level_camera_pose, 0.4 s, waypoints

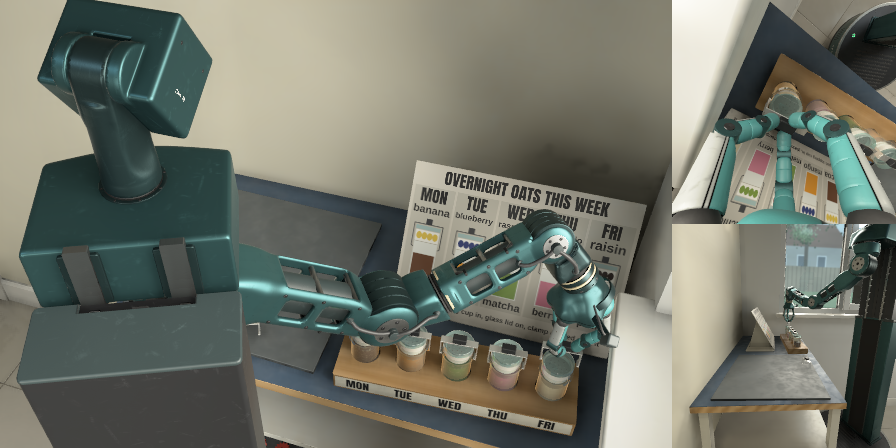R 359 1043 781, 0 100 0, -96 0 27, 14, tips 0 -15 152, 14 8 153, -13 8 152. Base. Camera 2012, -2 70 72, 100 2 0
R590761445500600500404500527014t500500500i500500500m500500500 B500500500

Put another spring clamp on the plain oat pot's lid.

R590763445500600500404500527000t500502499i494496497m506496497
